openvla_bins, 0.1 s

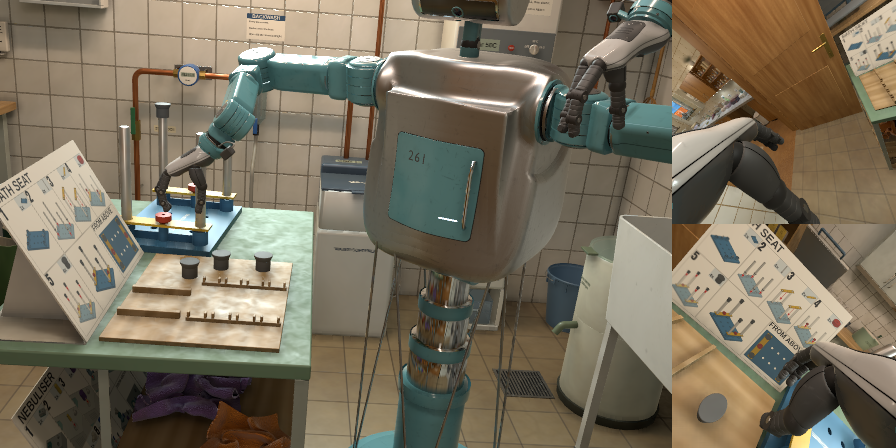R -334 -39 1438, -8 94 33, -100 -8 -2, 52, tips 15 13 125, 21 80 126, 4 81 126. L 348 -136 889, -8 94 32, 81 -13 57, 96, tips 15 12 123, 21 -106 124, 4 -106 125. Base. Camera 610, 8 -94 -33

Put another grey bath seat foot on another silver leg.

132 143 123 128 121 125 141 128 128 128 128 128 128 128 128 128 128 128 128 128 128 128 255 128 128 128 128 128 128 128 128 128 128 128 128
